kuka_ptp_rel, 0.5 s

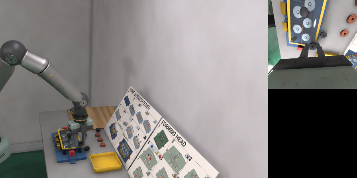R joints 101 32 41 114 -30 44 -96, 206 -426 60, 0 0 -100, 79 -61 0, 27. Torso joints 522. Base. Camera -945 -993 807, 91 25 -33, 29 -96 7

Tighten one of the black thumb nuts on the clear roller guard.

PTP_REL {A1 -11.17, A2 -3.51, A3 -14.31, A4 0.06, A5 11.26, A6 -3.09, A7 50.77}
GRIP(20.9)
